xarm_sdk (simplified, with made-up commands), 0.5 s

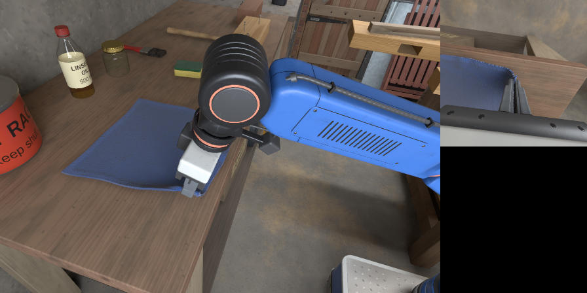R 37 808 946, 6 27 -96, -100 2 -6, 4. Camera -265 672 1371, 71 18 -68, 30 -95 5
arm.set_servo_cartesian([37.3, 808.1, 946.2, -176.4, 15.8, -90.2])
arm.set_gripper_position(23)

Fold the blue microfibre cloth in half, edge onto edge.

arm.set_servo_cartesian([99.8, 814.2, 1031.9, -179.3, 21.0, -91.1])
arm.set_gripper_position(0)
